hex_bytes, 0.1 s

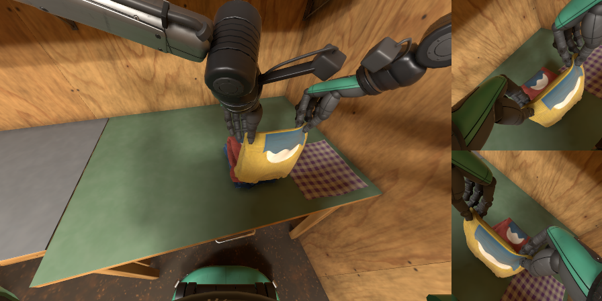R 199 238 300, -13 99 -10, -45 4 89, 3, tips 16 41 124, 24 56 127, 5 63 124, -13 53 122, -28 55 109. L 59 240 266, 15 99 -5, -7 -4 -100, 2, tips 15 -40 125, 19 -57 126, 3 -56 125, -13 -49 122, -28 -51 110. Base. Head 0 40. Camera 1292, 0 74 68, 100 0 0

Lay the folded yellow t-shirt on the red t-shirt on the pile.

7E184B848800800800FFF8008008008008008008008008008008008008008008007DC7C3849800800800FFF800800800800800800800800800800800800800800800800800800800800
